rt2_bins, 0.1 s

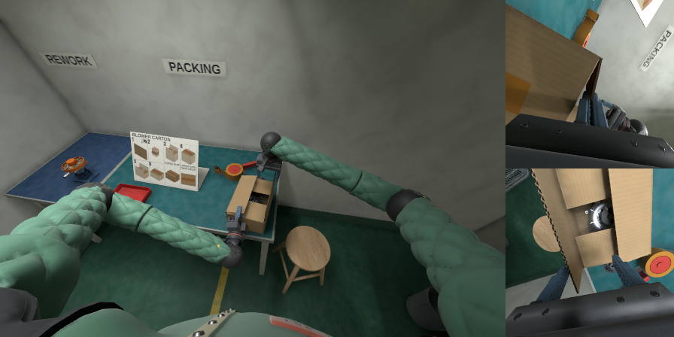R 736 -19 207, 0 0 -100, 19 98 0, 80. L 582 102 140, 100 -2 -4, 5 26 97, 3. Base. Head 5 46. Camera 145 8 876, 69 6 -72, 8 -100 0

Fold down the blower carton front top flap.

0 129 132 127 128 128 128 70 128 128 128 128 128 128 255 128 128 128 128 128
